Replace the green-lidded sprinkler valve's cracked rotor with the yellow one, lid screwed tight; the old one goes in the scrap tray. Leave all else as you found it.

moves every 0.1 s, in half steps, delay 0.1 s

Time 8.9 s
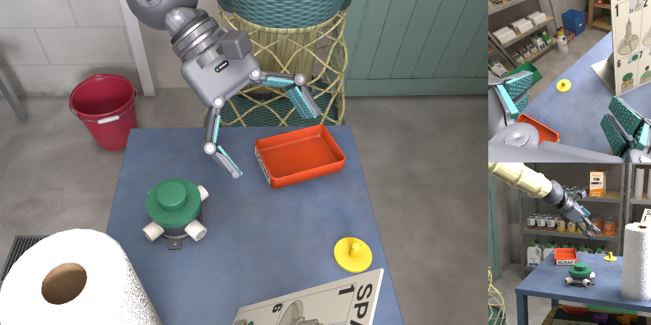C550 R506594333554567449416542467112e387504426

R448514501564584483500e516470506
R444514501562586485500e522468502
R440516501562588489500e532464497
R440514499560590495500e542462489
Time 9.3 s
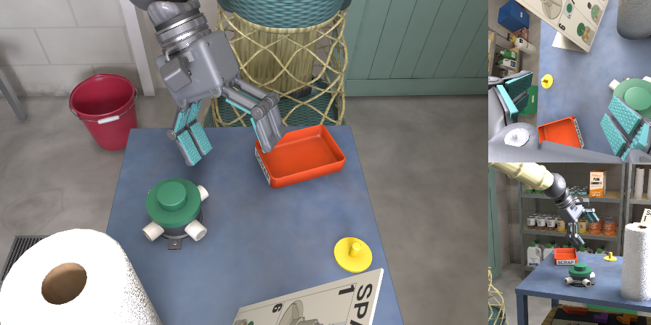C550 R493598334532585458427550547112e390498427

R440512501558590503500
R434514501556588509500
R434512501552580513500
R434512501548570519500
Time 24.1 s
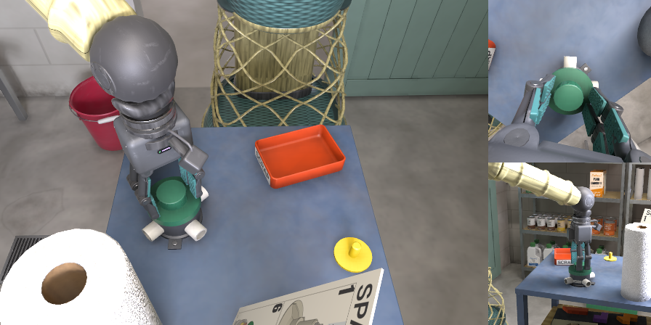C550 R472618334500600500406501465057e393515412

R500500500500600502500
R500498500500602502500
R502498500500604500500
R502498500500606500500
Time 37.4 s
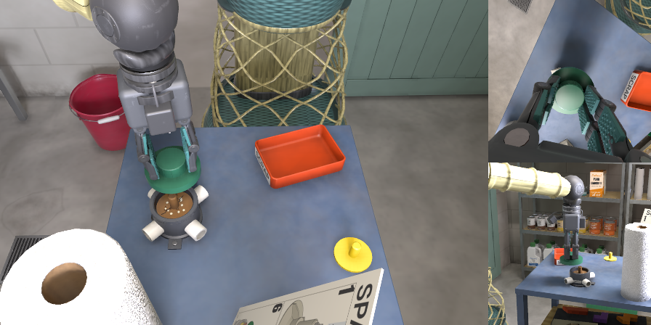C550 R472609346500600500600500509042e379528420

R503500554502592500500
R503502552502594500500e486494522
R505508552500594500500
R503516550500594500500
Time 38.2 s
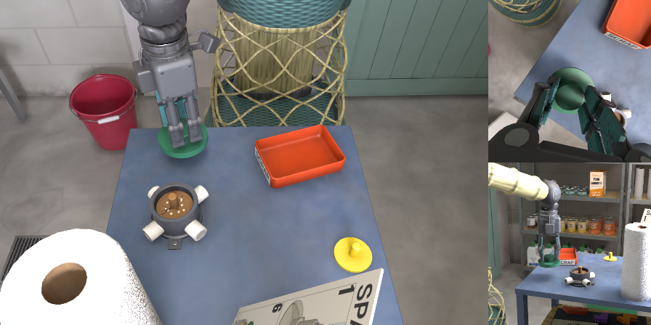C550 R473618365500600500524500403042e381513426

R498558500500544500500
R498546500500516500500
R500522502
R502506502
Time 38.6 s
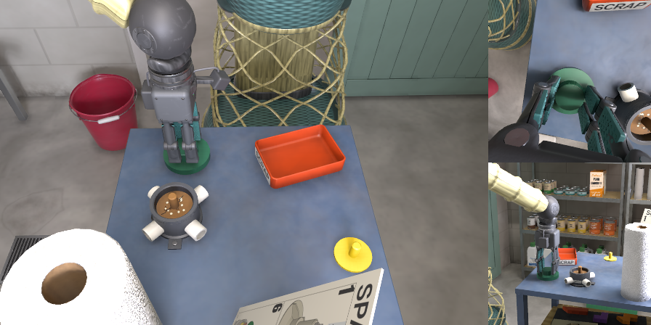C550 R473629366500600500497500400042e384514423

hold
hold
R500498500
R500496500500500500517
hold
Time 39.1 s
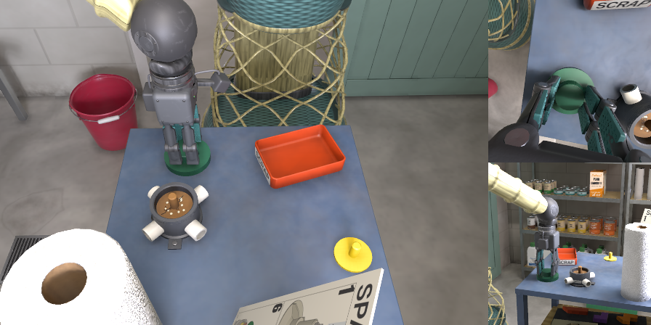C550 R473629366500600500498500400042e384514423

hold
hold
hold
hold
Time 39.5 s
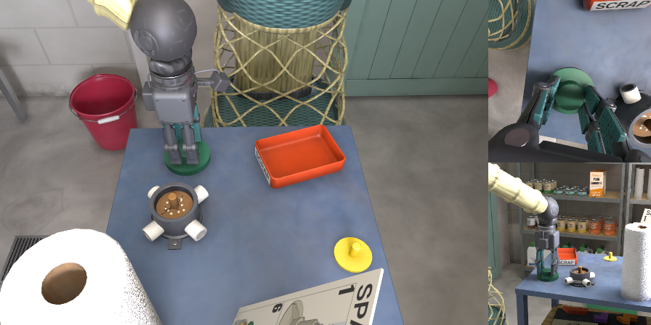C550 R473629366500600500498500400047e384514423

hold
hold
R502492500
R502456498496508500500
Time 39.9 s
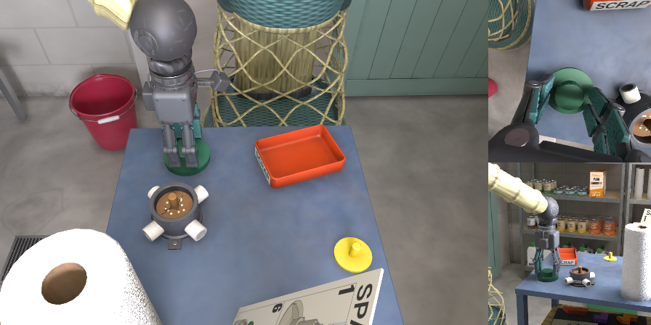C550 R473628366500600500498500400060e384513423

R500420496490520500500
R500416490476540496500
R500434480464558493500
R499452466460566489500
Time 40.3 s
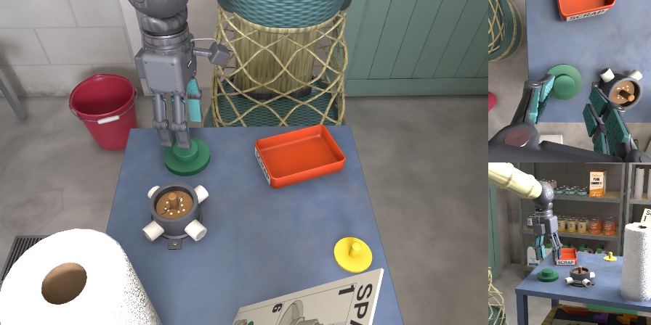C550 R473612363500598482469483406060e381505433

R501466456460566481500e490492524
R501478454458564477500e476524512
R497490452459562473500e472542501
R497496448459558467503e476546496
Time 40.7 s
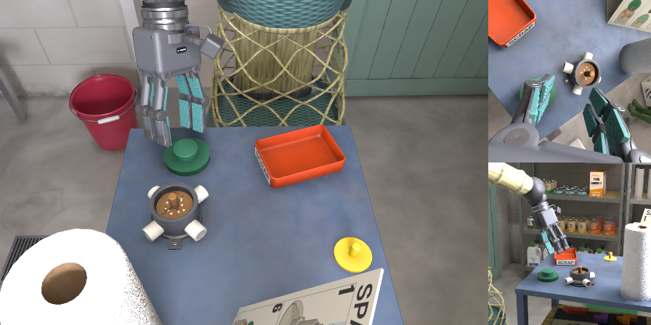C550 R472607353500588453426468441060e377508436

R499498444459558463500e476556488
R499500442457556457500
R497508440457552453500
R497520446461542455500
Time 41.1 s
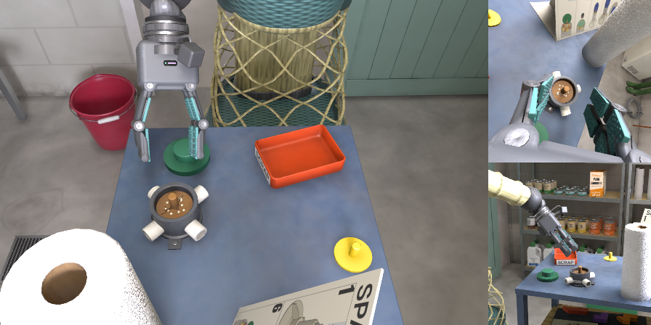C550 R472607340500569428402485486063e372522432

R499526460471530465500
R500518480484514484500
R500506496494504496500
hold
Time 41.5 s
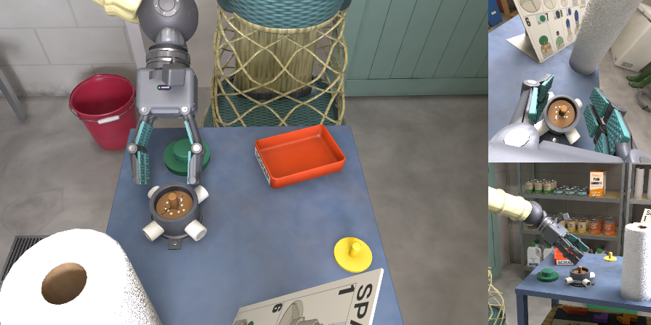C550 R472610335499559419400500501063e371531429

hold
hold
R500522494500500500470
R500542488500500500468
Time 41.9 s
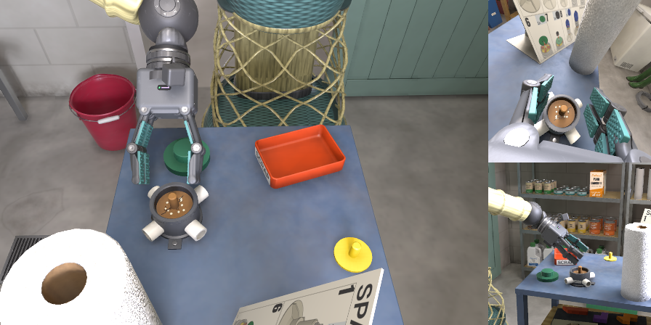C550 R472612335499559419400500501061e371532428

R500544486
R500534492500500500460
R500516498500500500470
hold
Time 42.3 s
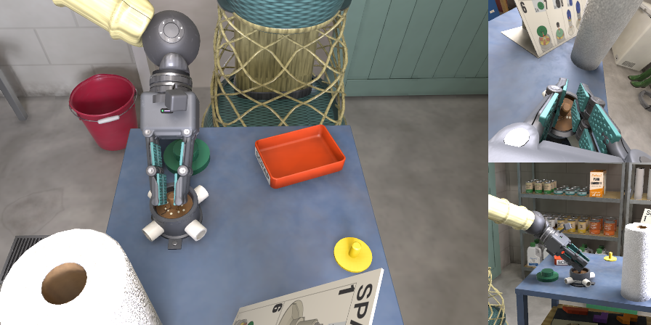C550 R472619333499559419400500501012e373535425

R500502500
R500498500
R500478500
R506454502
R528442517
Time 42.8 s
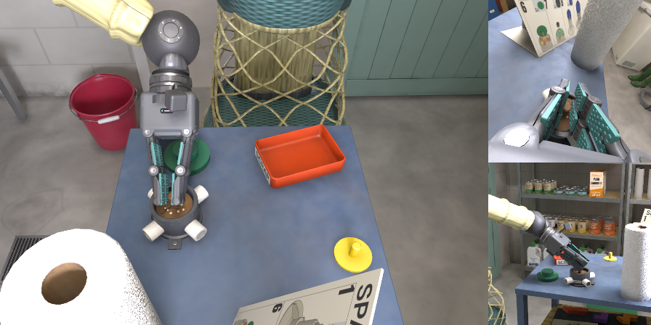C550 R472616333499559419400501501012e372533426

R555446531500498502500
R581470544500496502500
R599494554500496500500
R605508556500496500500
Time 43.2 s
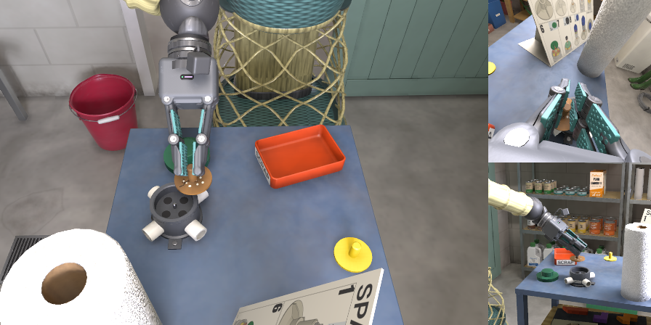C550 R485608340500559419400500499012e381526418

R605508556500494500500
R603508558500494500500
R599508556500494500500
R589516550
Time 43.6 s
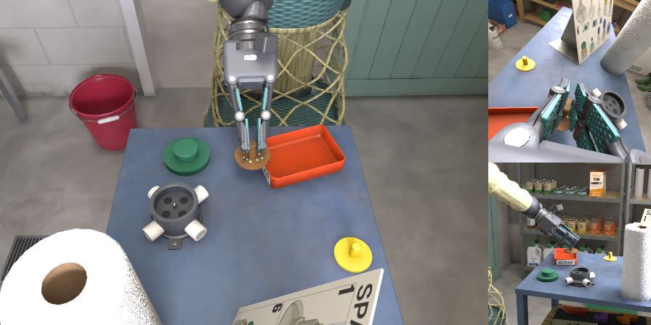C550 R508609353503559419400500496012e400523402

R575522542500496500500
R555530529
R536536519
R518524510500498498500
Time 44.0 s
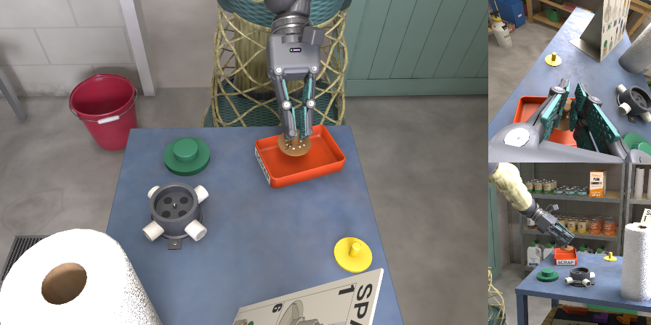C550 R523615361505559419400500493012e416526392

hold
hold
R500500500
R500504500
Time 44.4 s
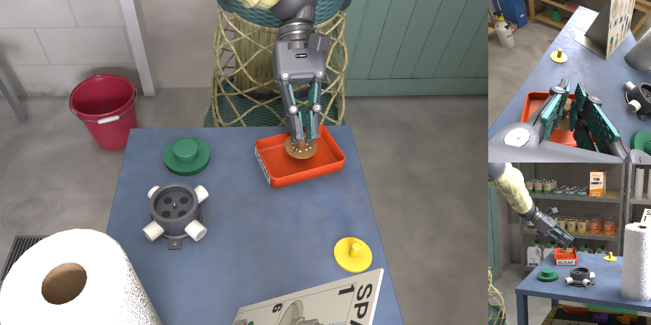C550 R524617362506559419400500493012e416527391

R500518500
R500534500
R500538500
R502532500
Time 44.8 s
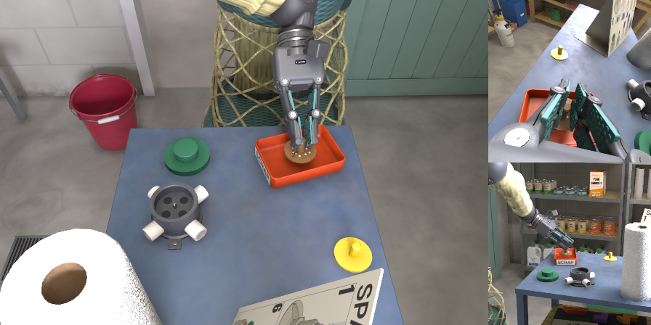C550 R524622362506559419400500493012e417531389

R500526500
R500518500
R500510500
hold
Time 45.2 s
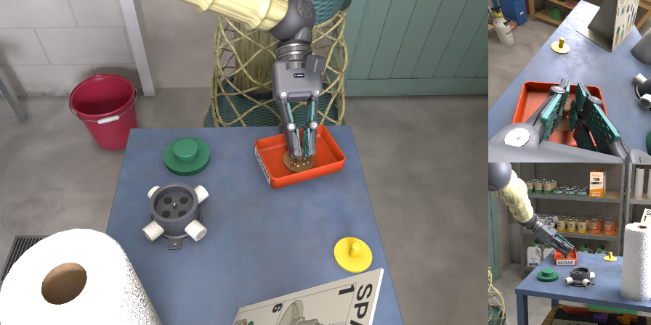C550 R524627362506558419400500493012e418534388

hold
R500508500502500500519
hold
hold
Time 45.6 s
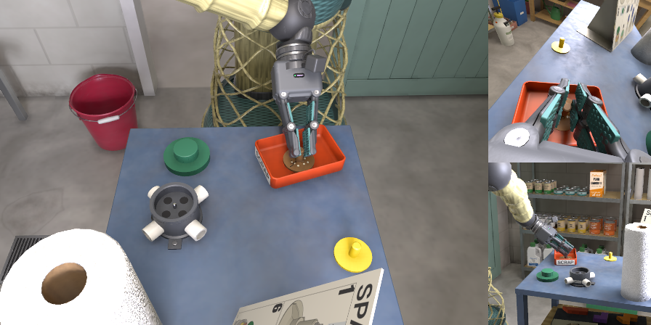C550 R524628362506559420400500493028e418535388

hold
R502476494500500500503
R506440482500498500500
R517430456498492500511
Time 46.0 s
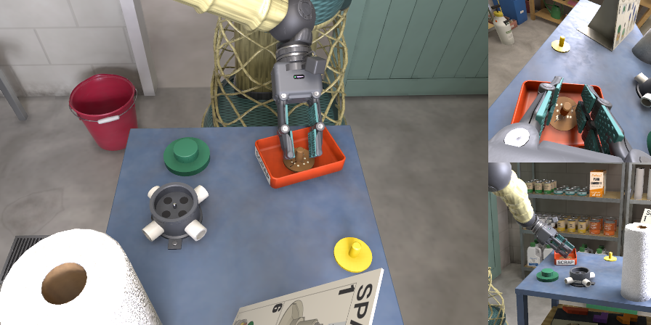C550 R525624361506559420400500492034e417530390

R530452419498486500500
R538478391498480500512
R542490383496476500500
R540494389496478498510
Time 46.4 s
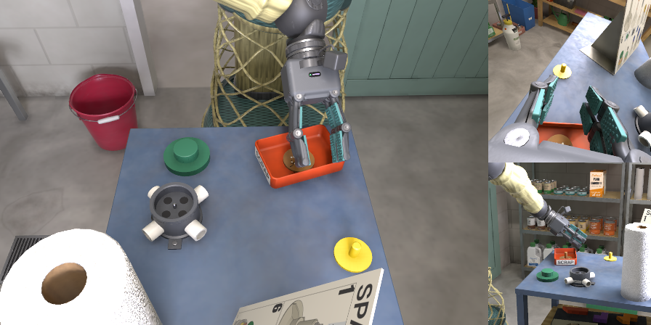C550 R532615342516558420402500481057e416526391

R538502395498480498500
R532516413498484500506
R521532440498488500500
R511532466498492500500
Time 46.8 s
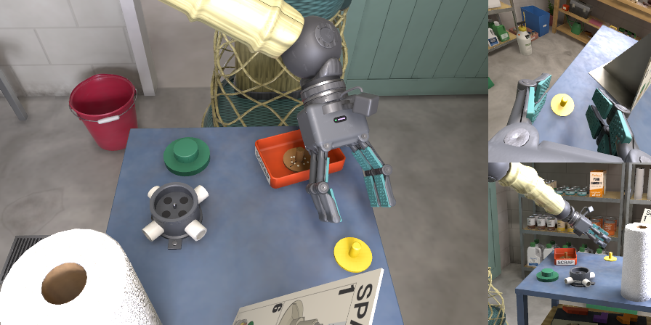C550 R539617321526557422405500468072e420530388

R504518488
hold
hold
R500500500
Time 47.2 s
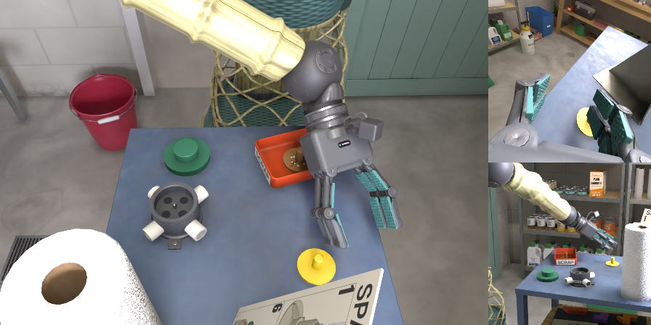C550 R540620318528556422406500466072e420532388

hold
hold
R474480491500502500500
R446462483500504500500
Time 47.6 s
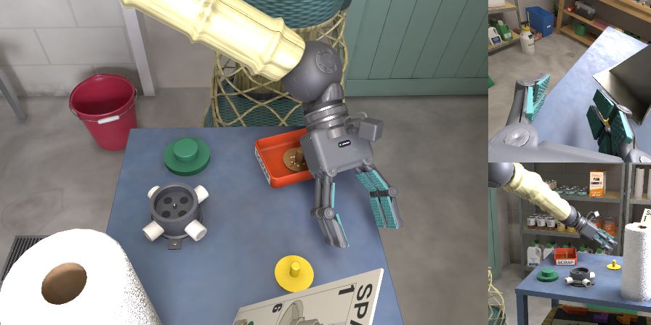C550 R540620318528556422406500466072e418530389

R426472476500510498500
R425498474500514500500
R438522479500512500500
R460530487500508500500
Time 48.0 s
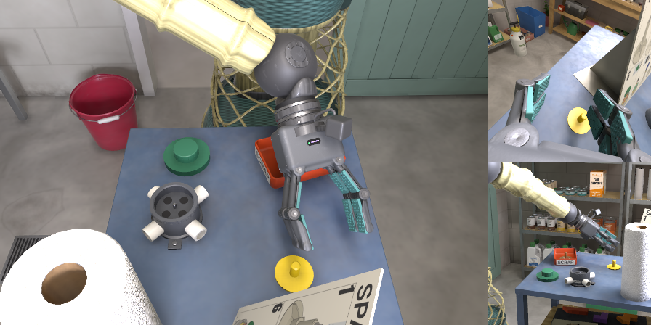C550 R524616313522556420404500473072e409530394

R482522496
R496506498
hold
R500498500500502500500
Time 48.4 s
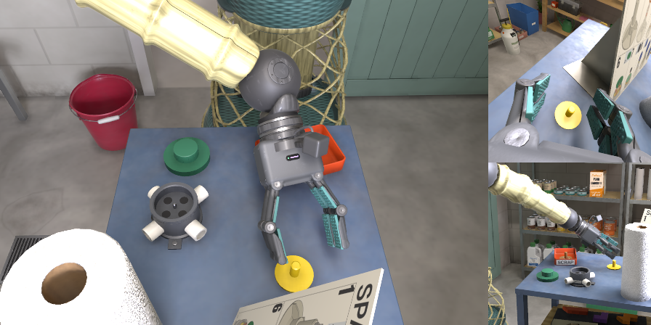C550 R520620311520556420403500475072e408532394

hold
hold
R490518492500500500465
R480534482500500500460
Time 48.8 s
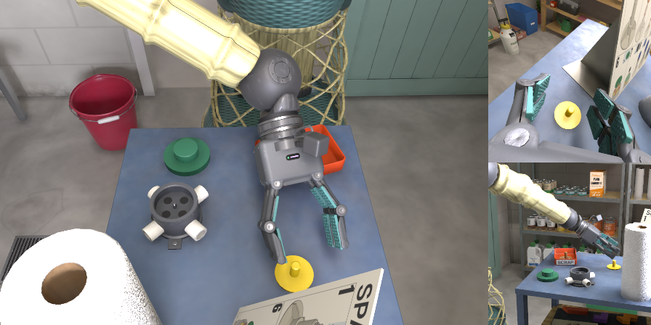C550 R520620311520556420403500476072e408533394

R484542482500500500460
R496534488500500500460
R504520496500500500466
R502506498
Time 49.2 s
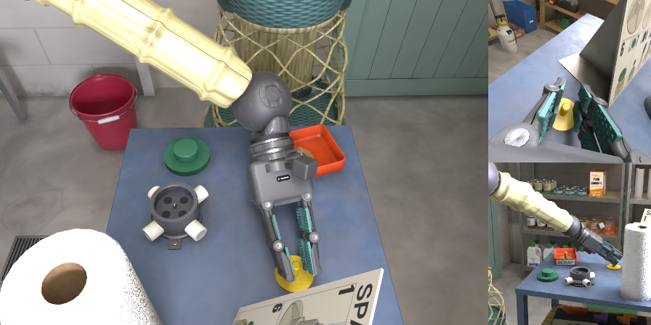C550 R518628308520556420403500476015e408538392

hold
R498494500
R492460504
R482426512500502500500
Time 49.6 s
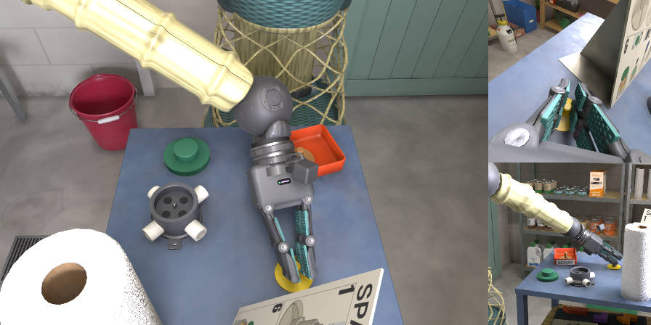C550 R517627308520556420403500476012e406536394

R451424529500508500500
R421442544500514502500
R403462552500516500500
R399476554500518500500
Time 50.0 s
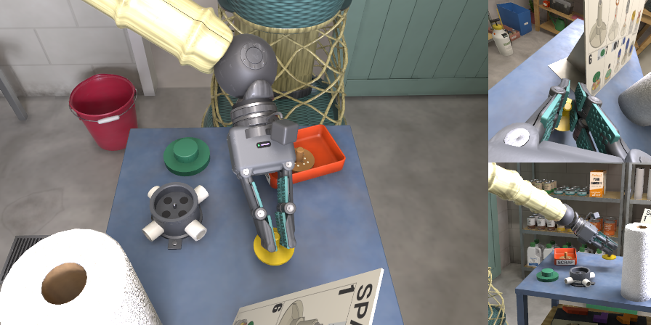C550 R504612315514556418401500483012e393528406

R399484554500520502500
R401488554500518502500
R411494550500514500500
R423502542500512500500
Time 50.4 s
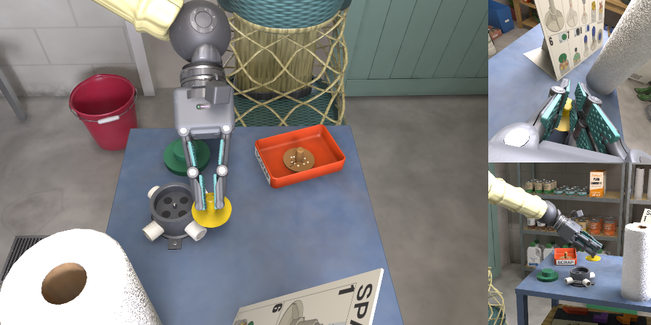C550 R482609327504556417400500496012e377530421

R447518529
R470528517502504500500
R486522508
R496508502500502502500
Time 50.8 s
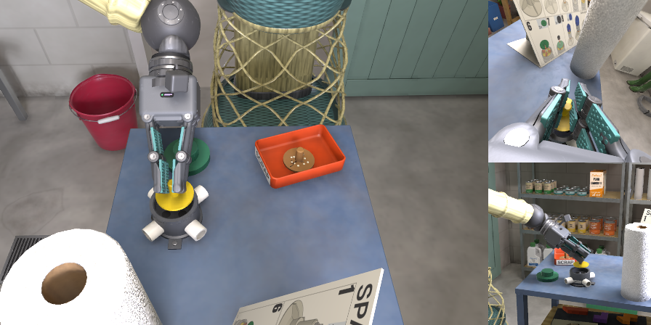C550 R472613333500556417400501501012e371533427

hold
hold
R500512500
R500524500
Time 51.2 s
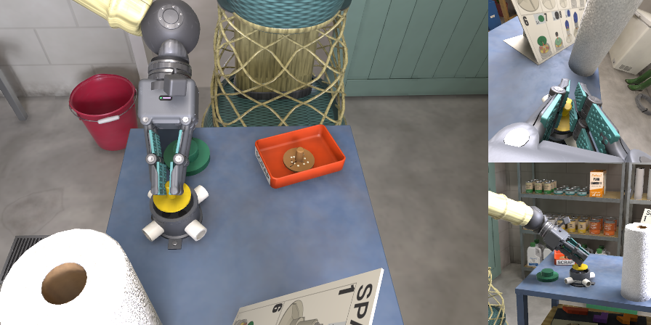C550 R472613333499556417400500501012e372534427

R502526500
R502522502
R502518502
R500514500
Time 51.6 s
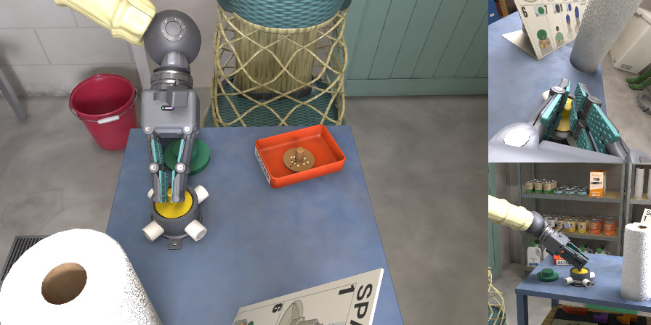C550 R472619333499556417400500501012e373536425

R500508500
hold
R502502502500500500500
hold
R500502500500500500520
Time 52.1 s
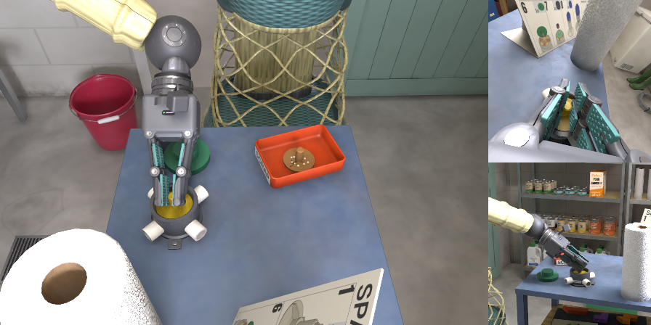C550 R472620333499556417400500501012e373537424

hold
hold
hold
R502492502
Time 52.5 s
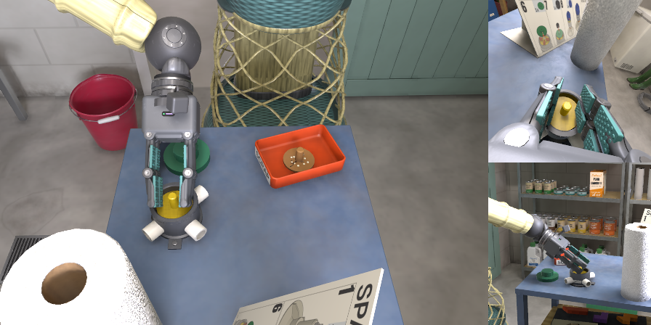C550 R472621333499556417400500501032e372537424

R502460510508496504500
R502432522518492510512
R503440546532484519500
R505468566545476525521
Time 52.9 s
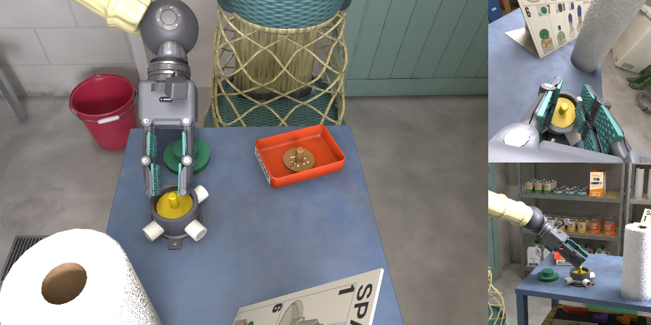C550 R472611336499563423400495496035e372526430

R505488570551472525500
R505498568554470523508
R505504566554468519500
R503508566554466517509
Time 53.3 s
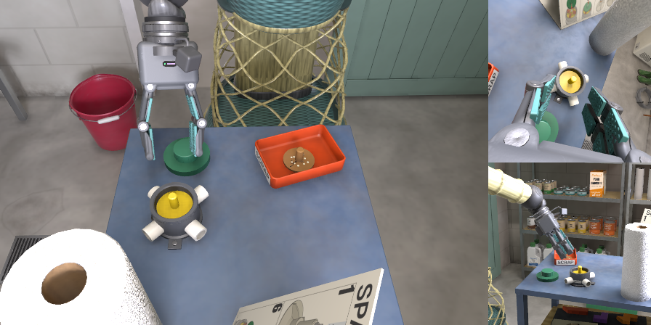C550 R473609352500587451406483470062e377510434

R503522564554462513500e516488486
R505536558554462509509e513510472
R501550538546468505500
R500556518536476503500
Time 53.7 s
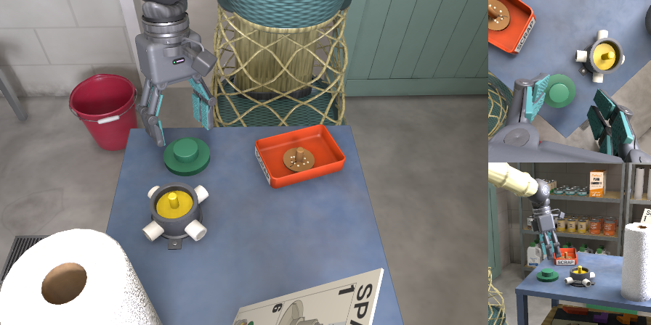C550 R473615365500599488419493441080e380511429

R502538508520486500500
hold
R500498502
hold
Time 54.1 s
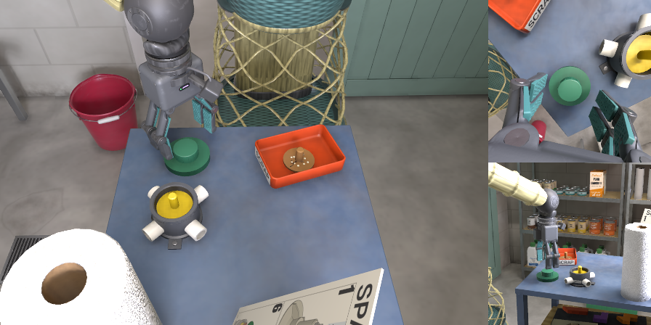C550 R473621366501600500425500434080e381513426

R500504500500500500482
R500520502
R498536502
R498540500
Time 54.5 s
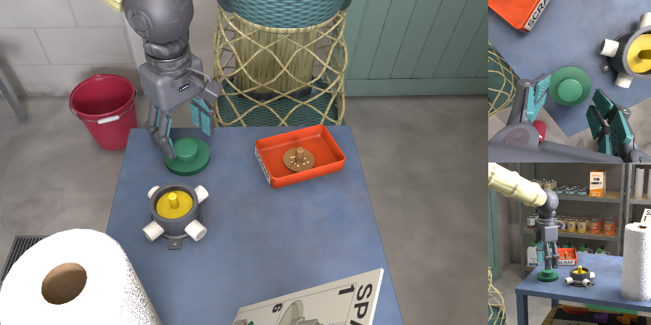C550 R473624366501600500425500434062e382515425

R500530500500500502460
R502516502500500502460
R502504500500500500460
R500502500500500500490
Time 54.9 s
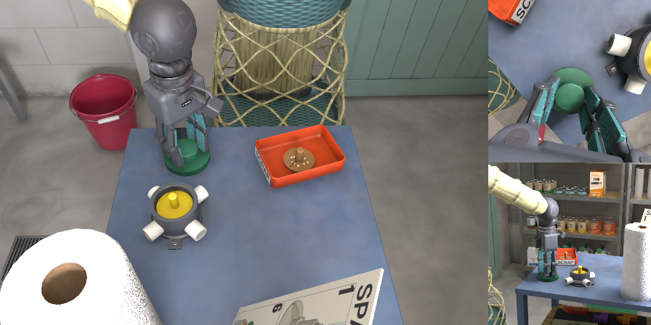C550 R473629366500600500425500434043e383516423

R500496500500496500490
R500466500500468500490
R500434500500434500500e479498526
R500428498500414500500e473512525
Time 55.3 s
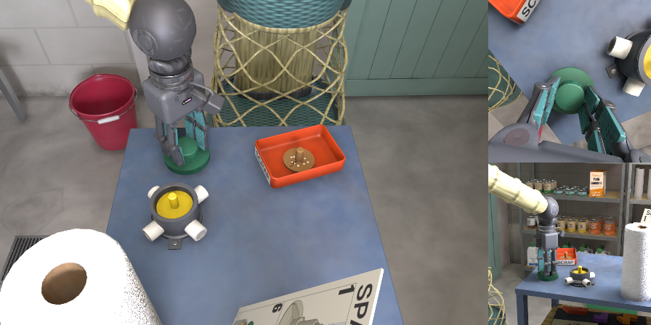C550 R473624366500600500438500422042e380515426

R500440494500408500500e480512518
R500456484500406500500e492508506
R501466472500406500500
R501478466500406500500
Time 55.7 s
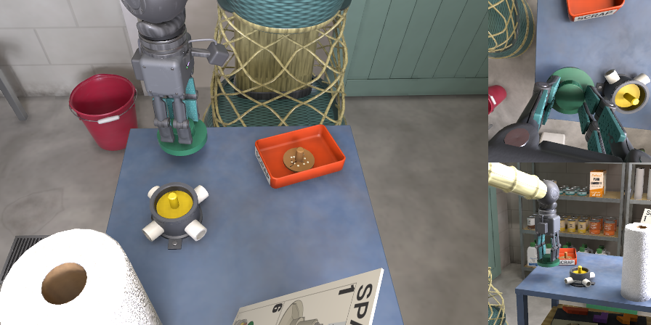C550 R473612364500600500504500400042e378518427

R499486460500406500500
R499490458500408500500
R501494458500408500500
R501496458498406500500
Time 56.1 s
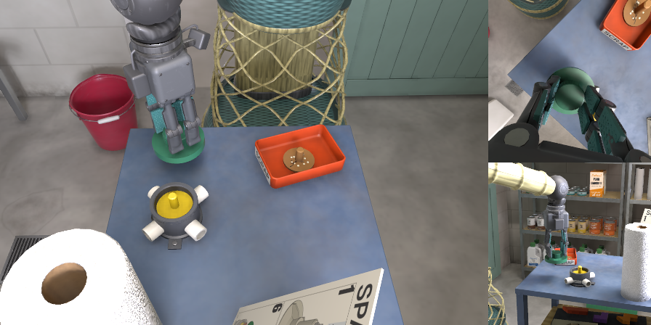C550 R472609355500600501568500427042e380520424

R499498456498406500500
R499500456498408500500
R501502454498408500500
R499502450498406500500
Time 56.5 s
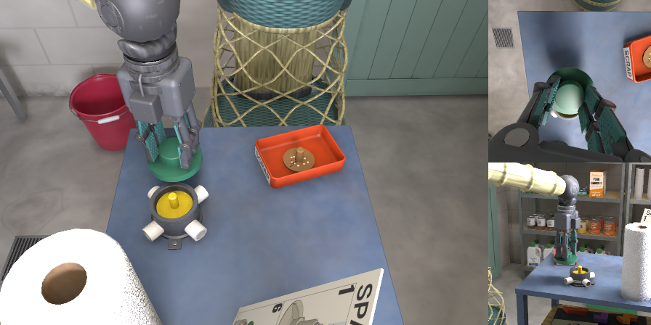C550 R472609345500600500599500489042e382524419

R499508450500410500500e511534472
R499520456500422500500e509542472
R499526466498440500500e508532478
R500514484498470500500e504514490
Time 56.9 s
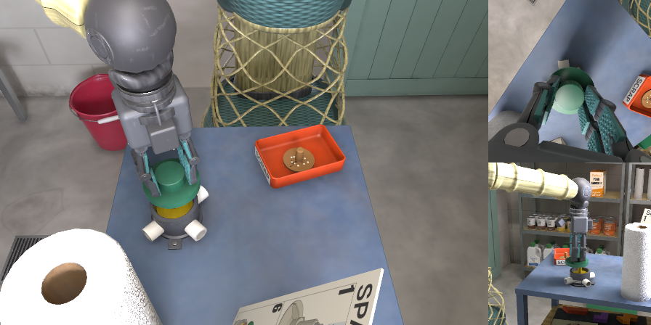C550 R472612335500600501586499550042e384531413

Re500504498
hold
hold
R500510502
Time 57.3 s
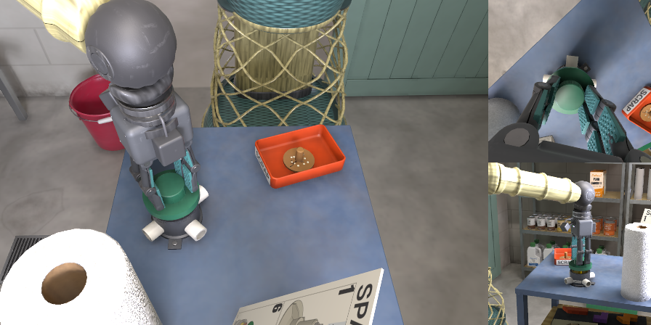C550 R472613334500600500582500557042e384531413

R500518502
R500520502
R502516500500504500500
R502508500500530500500
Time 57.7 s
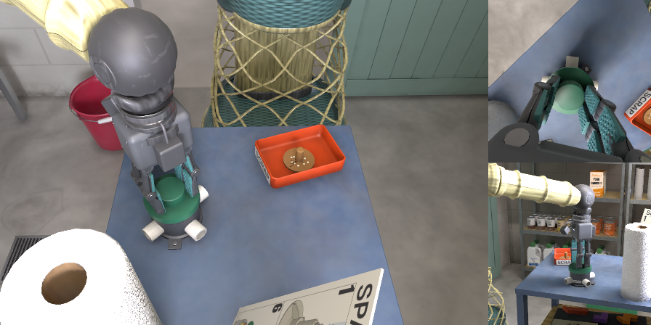C550 R472617334500600500583500556043e385533412

R500504500498560500500
R500504500500584500500
R500506500500598500500
R500506500500602500500
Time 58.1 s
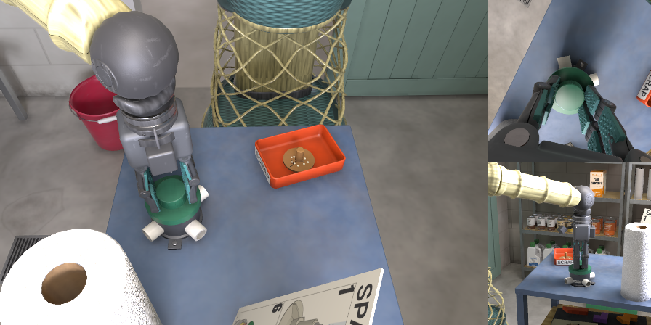C550 R472617334500600500599500510042e385530412

R500506500500602500500
R500506500500602500500
R502506500500602500500e504492500
R502506500500602500500
